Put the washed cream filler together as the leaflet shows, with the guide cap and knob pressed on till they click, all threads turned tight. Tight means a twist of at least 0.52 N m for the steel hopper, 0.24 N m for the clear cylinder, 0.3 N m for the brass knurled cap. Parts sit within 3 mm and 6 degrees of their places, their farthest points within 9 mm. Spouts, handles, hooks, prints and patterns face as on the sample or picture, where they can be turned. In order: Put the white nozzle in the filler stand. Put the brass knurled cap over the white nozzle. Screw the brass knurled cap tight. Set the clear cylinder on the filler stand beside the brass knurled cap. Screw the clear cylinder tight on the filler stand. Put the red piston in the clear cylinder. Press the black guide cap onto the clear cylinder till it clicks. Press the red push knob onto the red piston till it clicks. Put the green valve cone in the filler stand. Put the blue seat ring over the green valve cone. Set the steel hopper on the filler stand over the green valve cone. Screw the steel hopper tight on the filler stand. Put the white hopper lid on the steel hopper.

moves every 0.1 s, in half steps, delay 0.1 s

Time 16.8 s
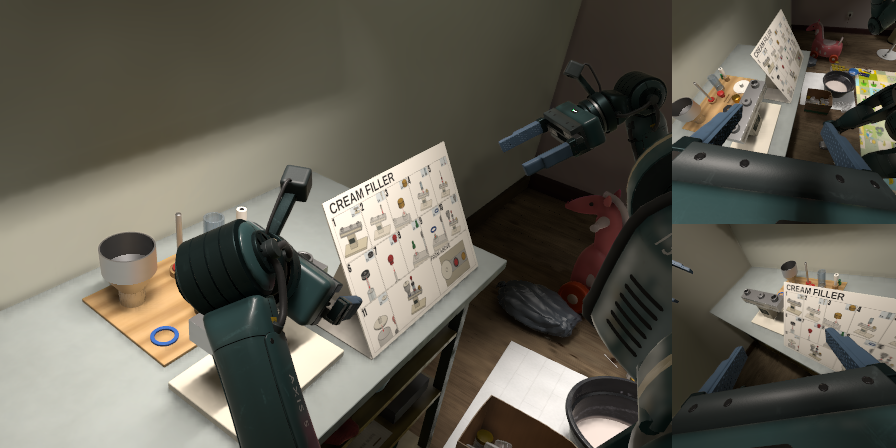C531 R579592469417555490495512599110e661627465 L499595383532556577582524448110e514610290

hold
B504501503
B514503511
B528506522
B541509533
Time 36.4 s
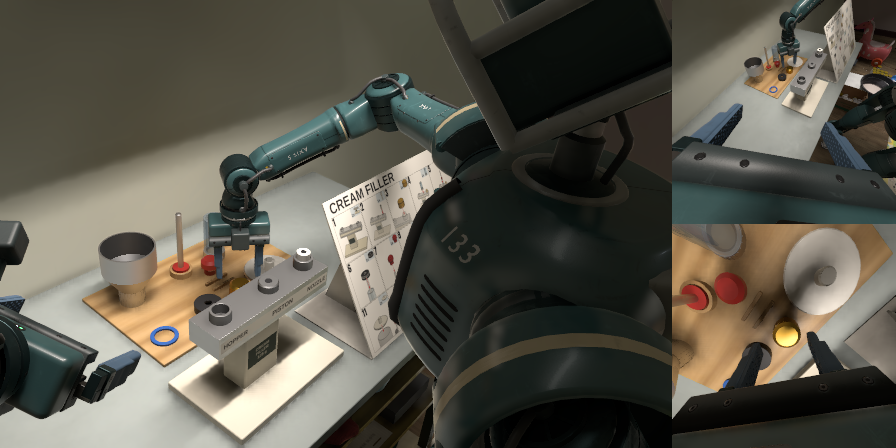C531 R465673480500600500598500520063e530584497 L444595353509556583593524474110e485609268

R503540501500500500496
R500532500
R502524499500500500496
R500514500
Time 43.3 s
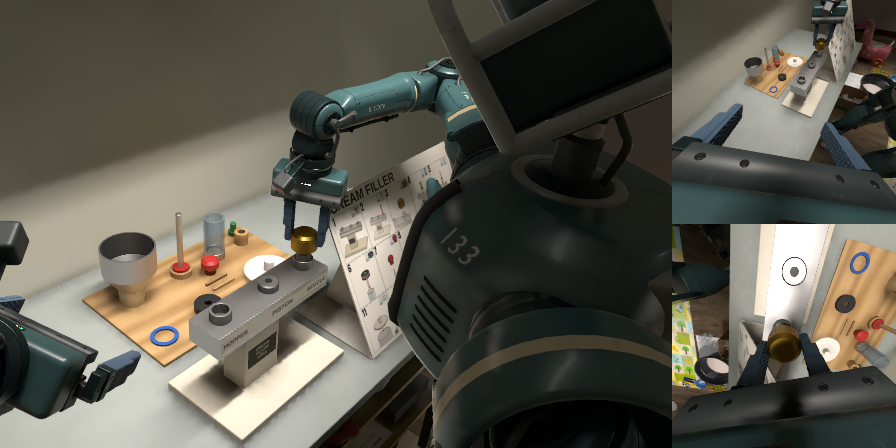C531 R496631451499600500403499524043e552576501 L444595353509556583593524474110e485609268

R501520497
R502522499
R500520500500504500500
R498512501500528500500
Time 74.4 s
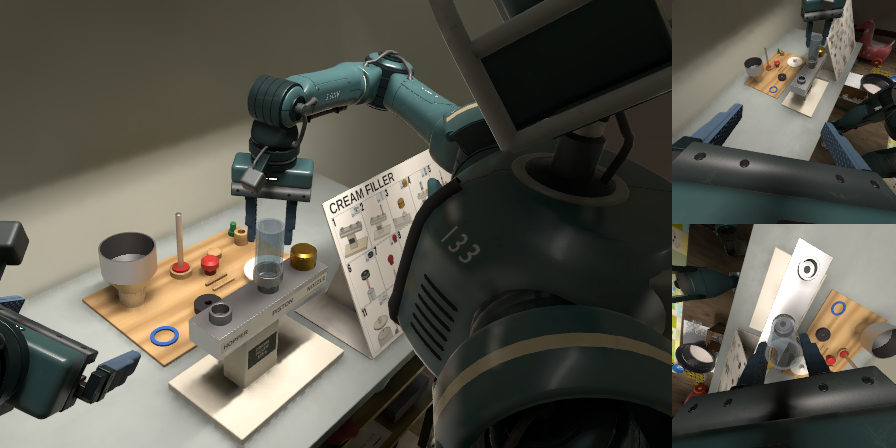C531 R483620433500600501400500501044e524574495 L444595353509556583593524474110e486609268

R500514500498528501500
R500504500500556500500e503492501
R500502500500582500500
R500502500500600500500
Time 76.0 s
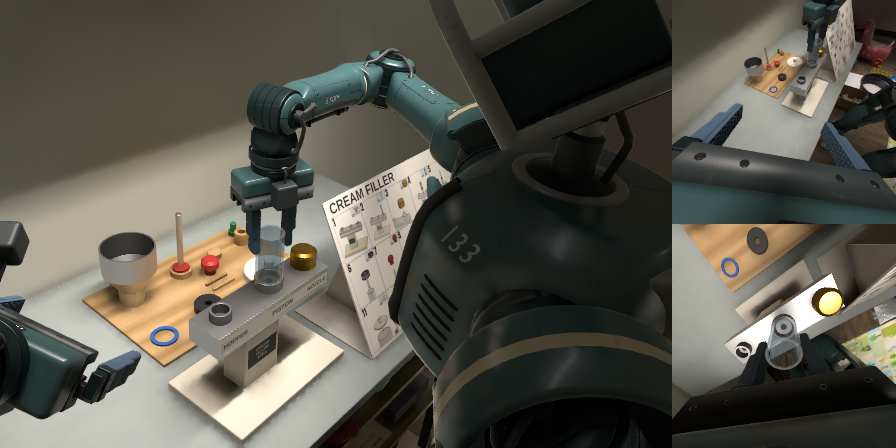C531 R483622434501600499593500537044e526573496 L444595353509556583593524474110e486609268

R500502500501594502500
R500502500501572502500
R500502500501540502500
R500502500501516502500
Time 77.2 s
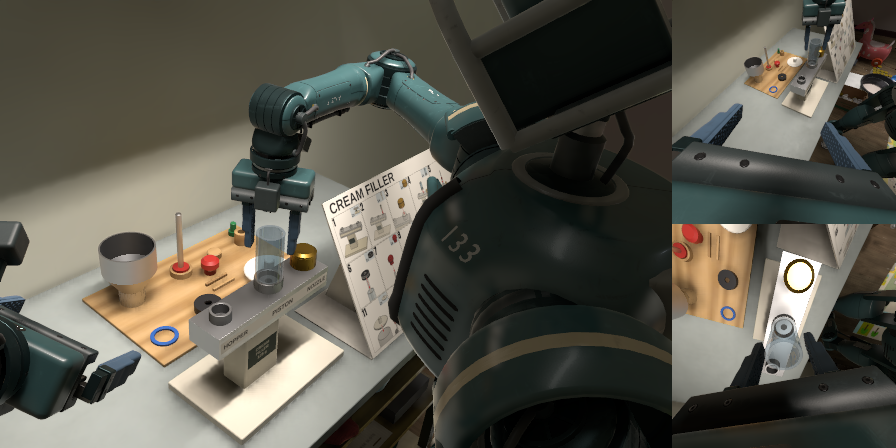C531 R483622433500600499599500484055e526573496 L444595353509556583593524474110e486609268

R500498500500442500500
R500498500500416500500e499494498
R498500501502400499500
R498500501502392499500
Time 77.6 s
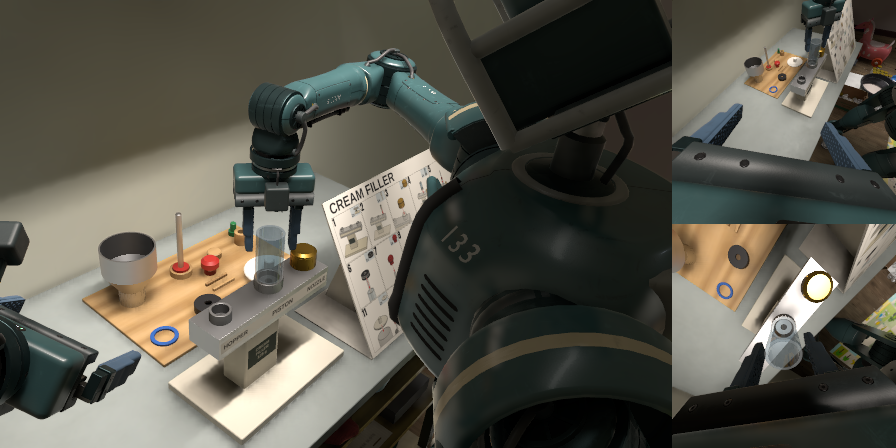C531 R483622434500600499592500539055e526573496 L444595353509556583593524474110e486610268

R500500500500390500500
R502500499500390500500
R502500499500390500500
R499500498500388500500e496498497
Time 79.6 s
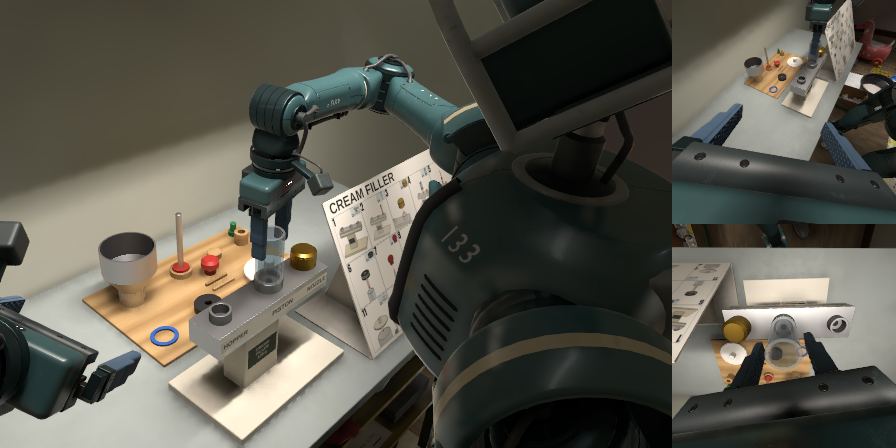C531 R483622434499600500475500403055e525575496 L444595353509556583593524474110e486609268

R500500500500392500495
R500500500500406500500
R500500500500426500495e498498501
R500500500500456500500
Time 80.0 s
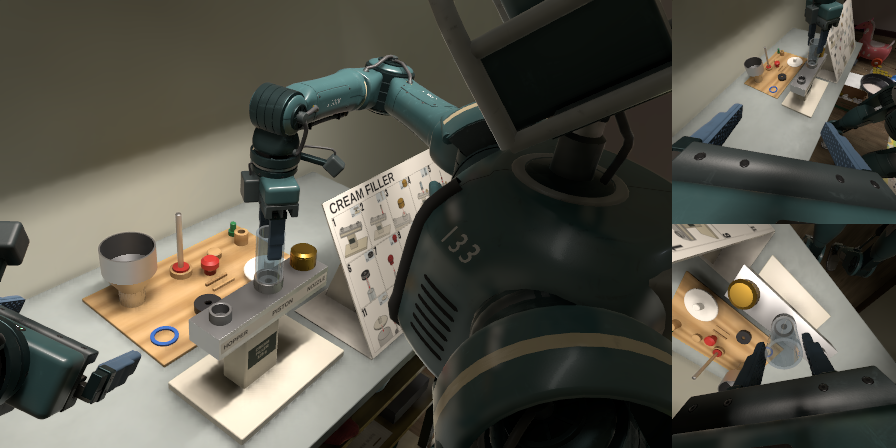C531 R483622433499600500542500409046e525576496 L444595353509556583593524474110e486609268

R500500500500484500495
hold
R500500500500506500495
R500500500500530500500
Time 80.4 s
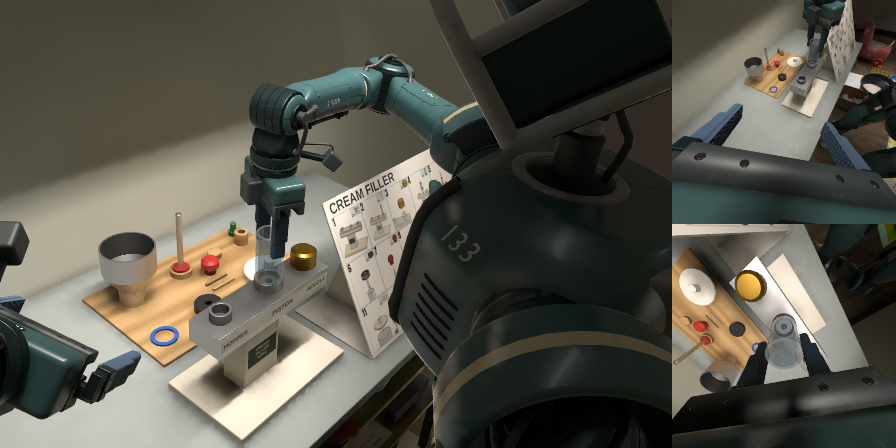C531 R483622434499600499547500412044e525576496 L444595353509556583593524474110e486609268

R500500500500558500495
R500500500500584500500
R500502500500600500500e499494498 Le500502500
R500502500500608500500
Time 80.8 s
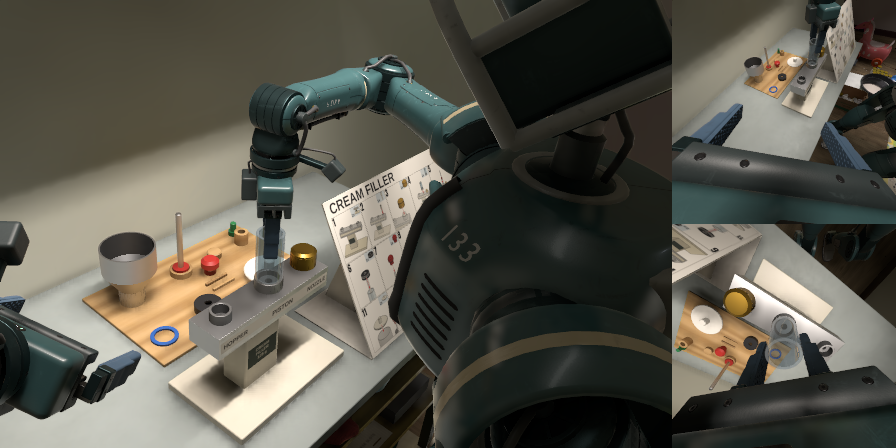C531 R483622434499600500494500400043e525575496 L444595353509556583593524474110e486609268

R500502500500612500500
R500502500500612500500
R499502498498610501500
R499502498499610503500e502494499
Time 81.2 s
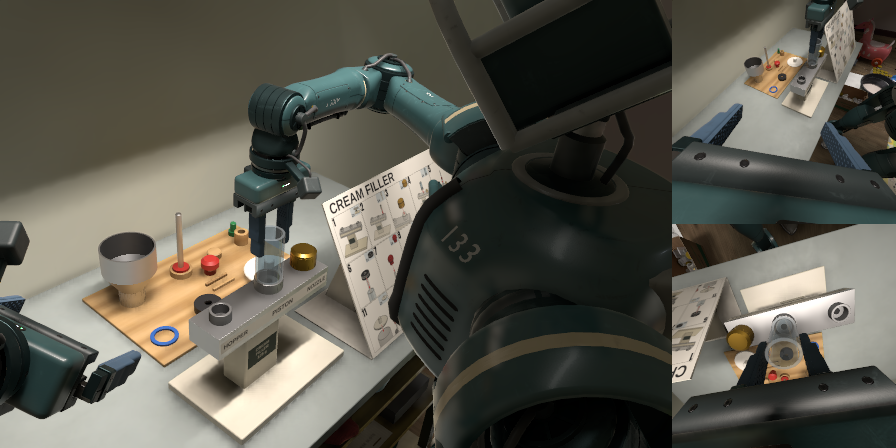C531 R483622434500600500423500436043e525575496 L444595353509556583593524474110e486609268

R499502498499612503500
R499502498499612503500
R499502498499610503500
R499502498499610503500
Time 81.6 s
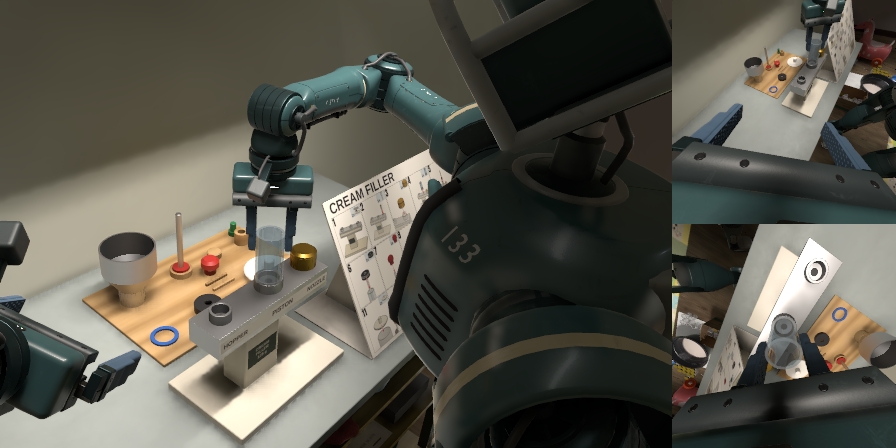C531 R483622434500600501401500512043e525575495 L444595353509556583593524474110e486610268

R499502498499610503500e502496499
R499502498501612502500
R499502498501610502500
R499502498501612502500
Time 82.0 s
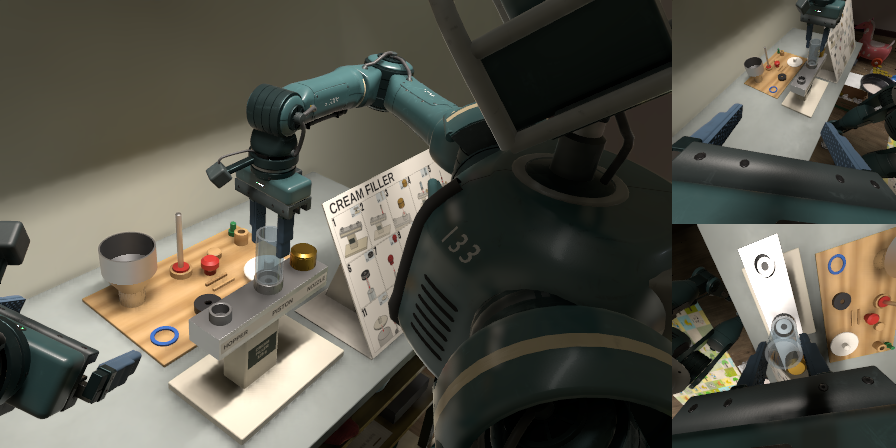C531 R483622434501600500441501580043e525574496 L444595353509556583593524474110e486610268

R499502498501610502500e504496503
R497502499501612502500
R497502499501610502500
R498502501501612502500
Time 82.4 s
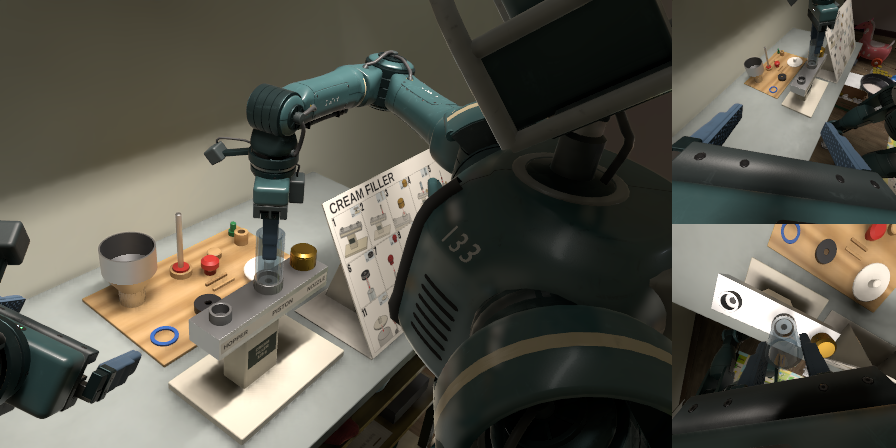C531 R483622434501600499517501599043e525574496 L444595353509556583593524474110e486609268

R498502501501612502500e502494499
R498502501503610501500
R498502501503612501500
R498502501501610502500
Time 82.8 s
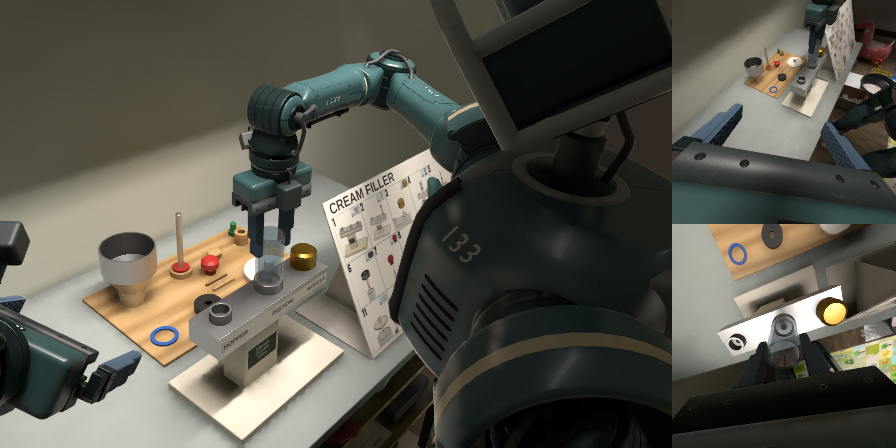C531 R483623433500600499583500555043e526574496 L444595353509556583593524474110e486609268

R500502500501608502500e503494501
R500500500501594502500
R500500500500576500500
R500500500500544500500
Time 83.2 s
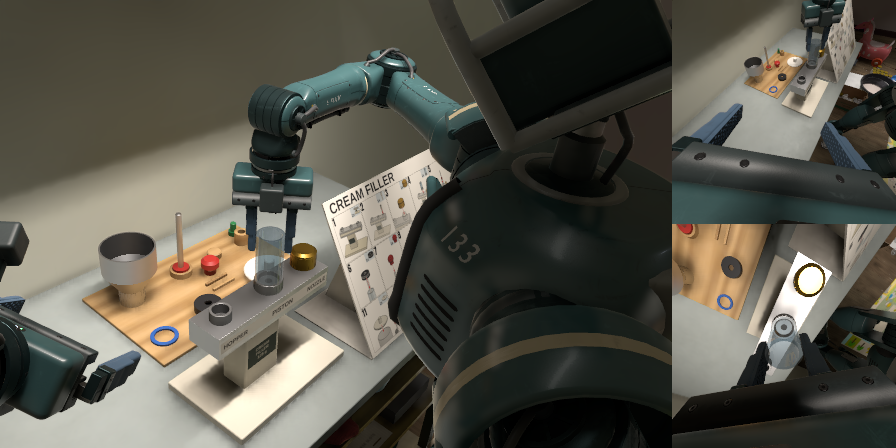C531 R483623433500600499599500490043e526573496 L444595353509556583593524474110e486610268

hold
hold
hold
R500500500500500500511
hold
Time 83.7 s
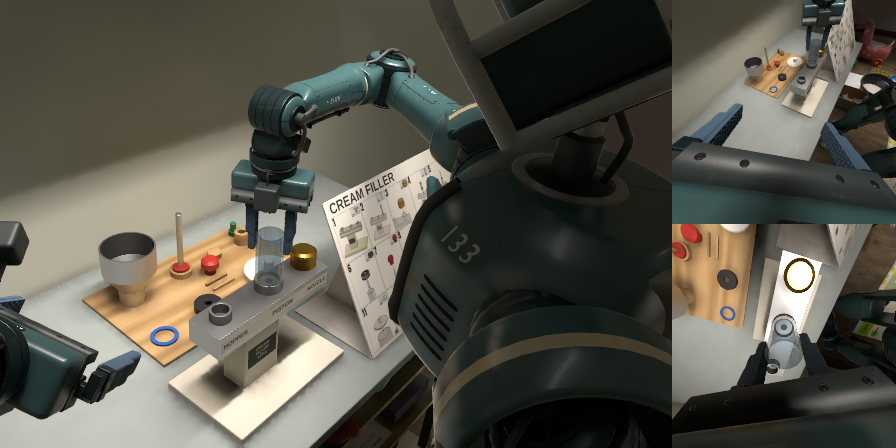C531 R483623433500600499599500483043e526573496 L444595353509556583593524474110e486609268

hold
hold
R500500500500484500500
R500500500500458500500
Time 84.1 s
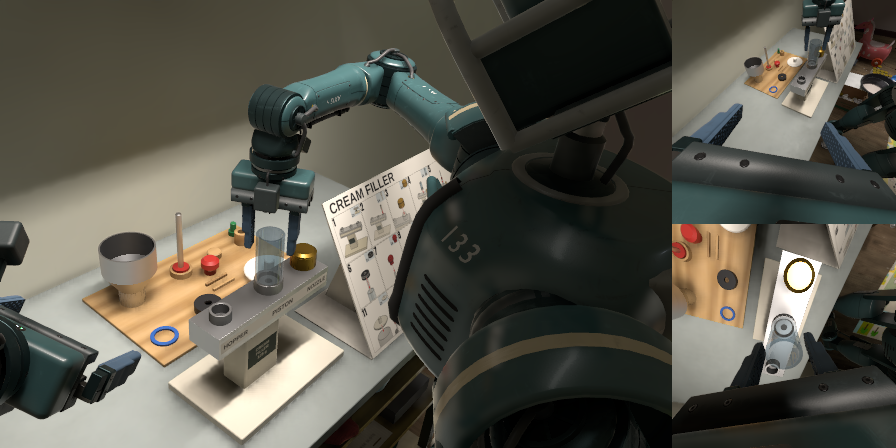C531 R483623433500600499599500484054e526573496 L444595353509556583593524474110e486609268

R500500500500428500500
R500500500502406499500
R500500500503396501500
R500500500500390500500e499494498
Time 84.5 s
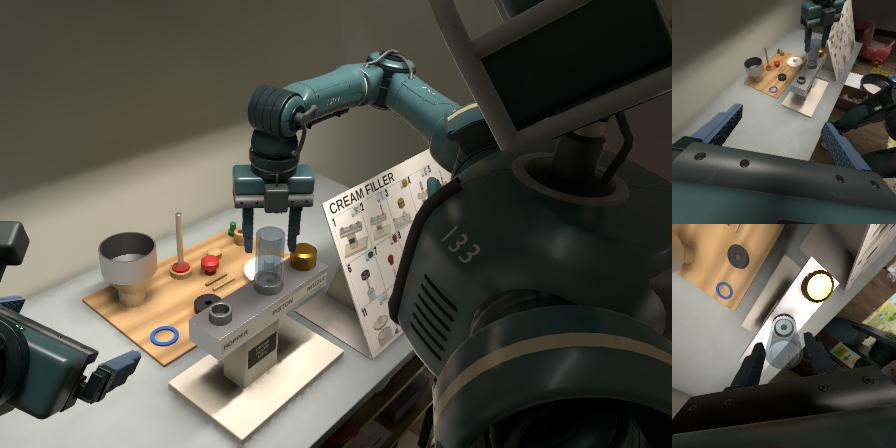C531 R483623433500600500592500539054e525574496 L444595353509556583593524474110e486609268

R500500500500388500500
R498500501500390500500
R500500500500390500500
R500500500500390500500
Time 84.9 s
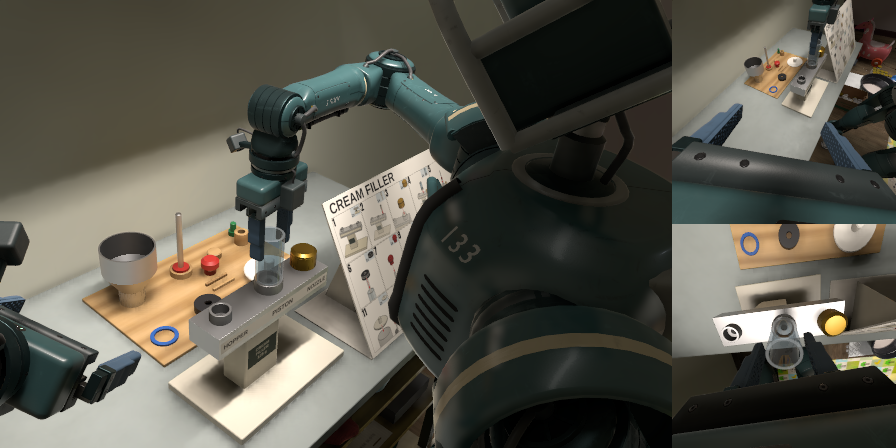C531 R483623433500600500535500594054e525574496 L444595353509556583593524474110e486610268

R500500500500390500500
R500500500502390499500
R500500500502390499500e496496497
R500500500500388500500
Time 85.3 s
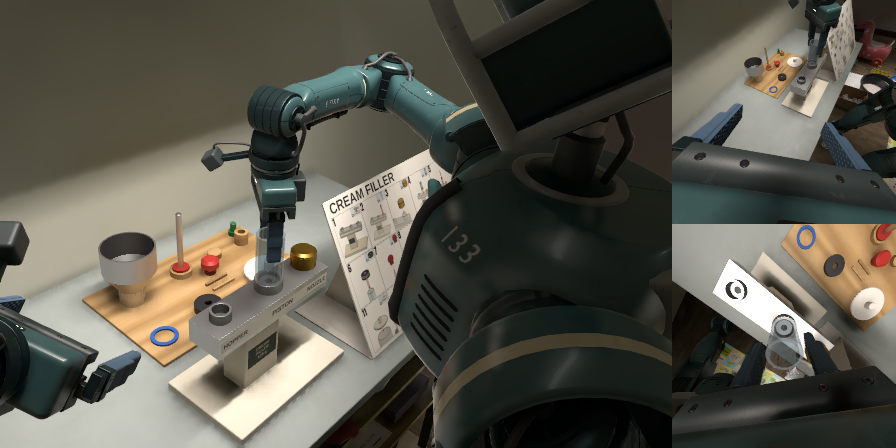C531 R483623433500600501456500590054e525574495 L444595353509556583593524474110e486610268

R500500500500388500500
R500500500500390500500
R500500500502390499500
R500500500502390499500e500498500
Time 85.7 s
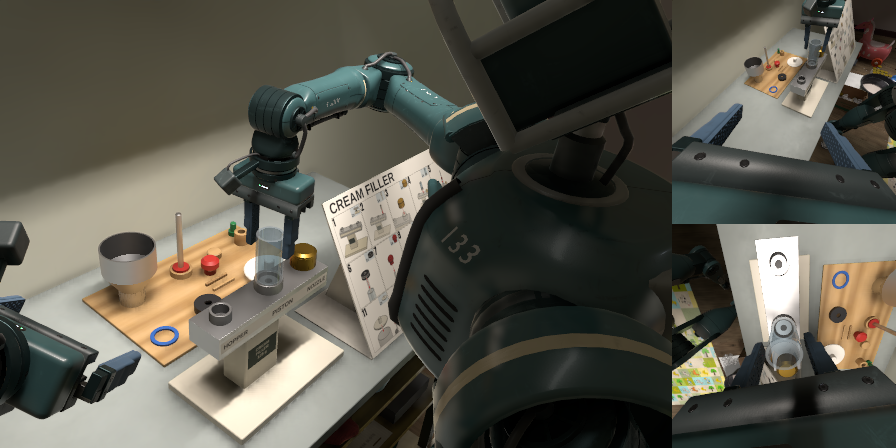C531 R483623433499600500405499530054e525575495 L444595353509556583593524474110e485610268

R500500500499388498500
R500500500499388498500
R500500500500390500500
R500500500500390500500
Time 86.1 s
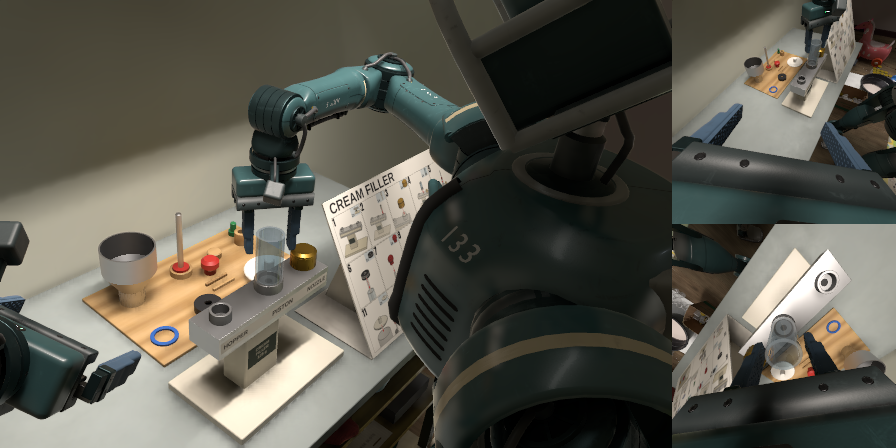C531 R483623433499600500413499451054e525575496 L444595353509556583593524474110e486609268

R500500500502390499500e502498499
R500500500502388499500
R500500500500388500500
R500502500500388500500
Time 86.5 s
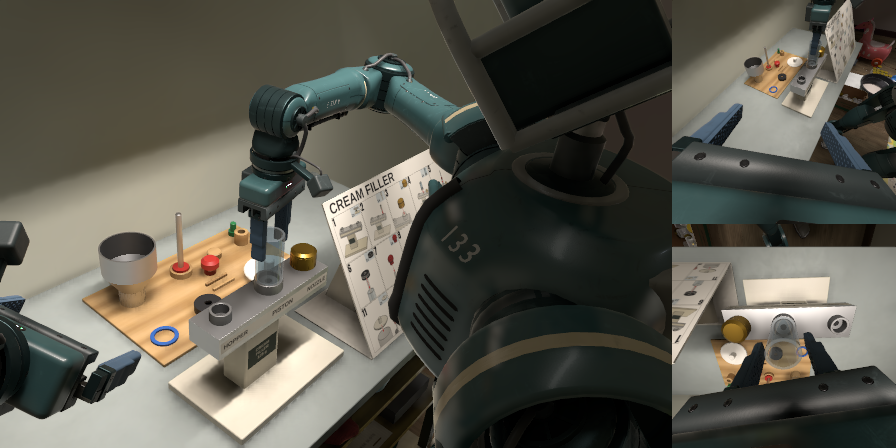C531 R483623433499600500476500403054e525576496 L444595353509556583593524474110e486609268

R500500500500400500495
R500500500502416499500e498498501
R500500500502442499495
R500500500500472500500
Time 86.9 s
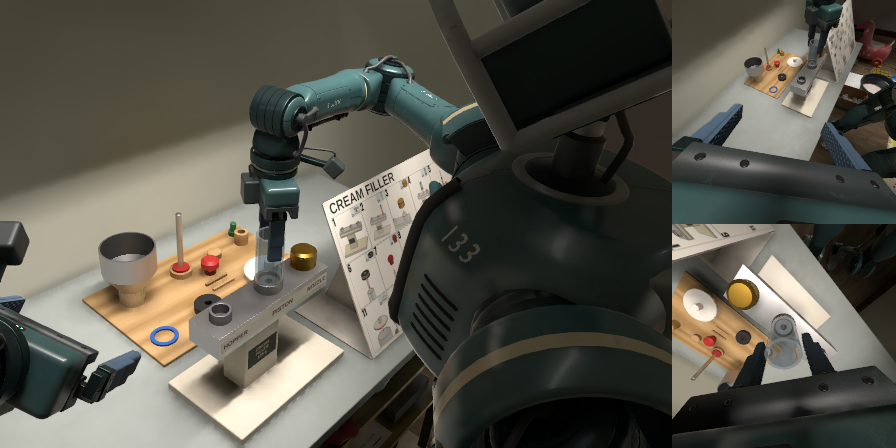C531 R483623433499600500542500409046e525576496 L444595353509556583593524474110e486609268

R500500500500492500495
hold
R500500500500516500495
R500500500500542500500
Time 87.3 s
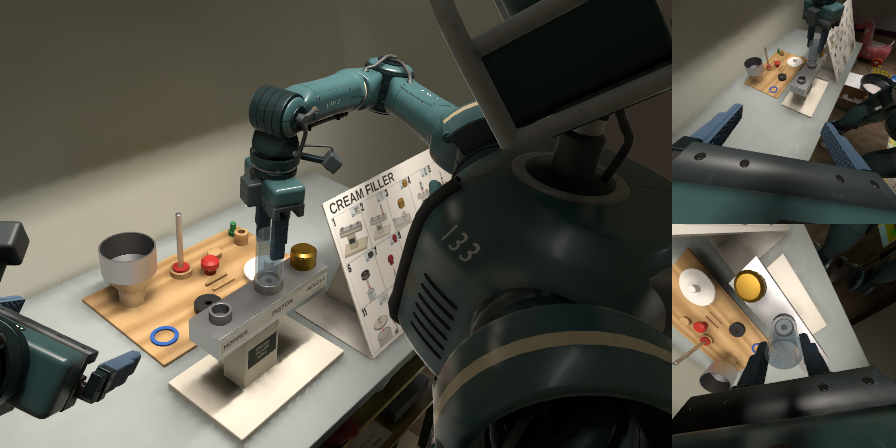C531 R483623434499600500548500412043e525576496 L444595353509556583593524474110e486609268

R500500500500570500495
R500500500500592500500e498496501
R500500500500604500500
R500500500500608500500
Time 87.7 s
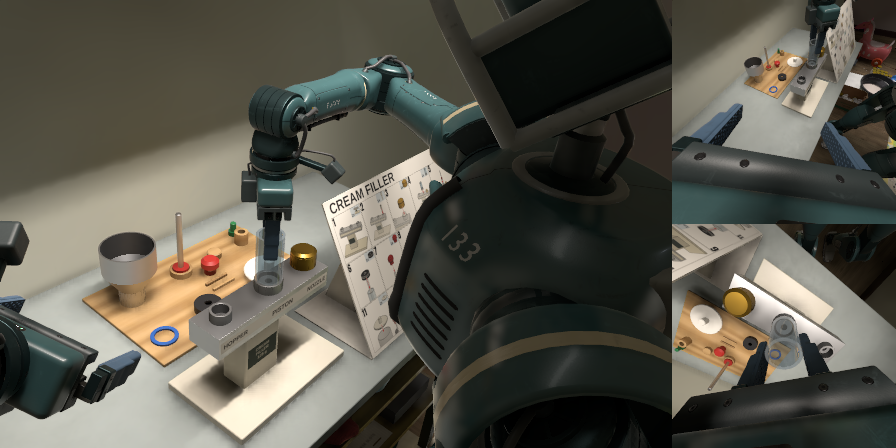C531 R483623434499600500494500400042e525575496 L444595353509556583593524474110e486609268

R500500500498608501500
R500500500499608503500e500494500
R499500498501608502500
R499500498499608503500
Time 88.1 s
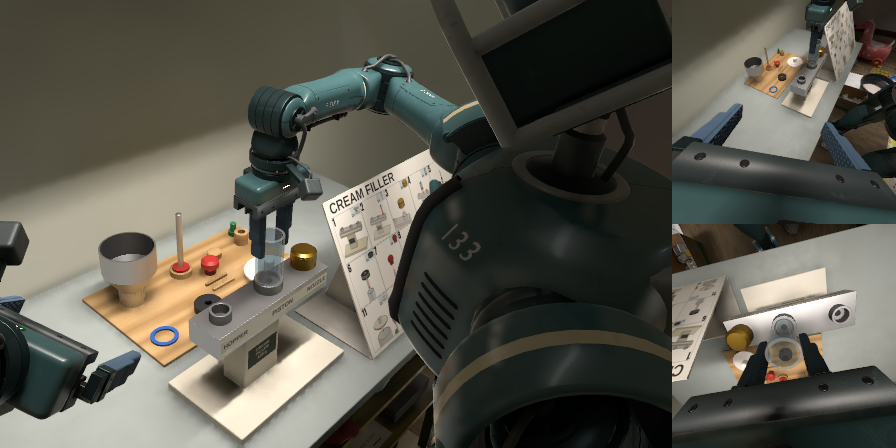C531 R483623434500600500425500434043e525575496 L444595353509556583593524474110e486609268

R499500498499610503500
R499500498501610502500e500494500 Le499500498
R499500498501608502500
R499500498501608502500
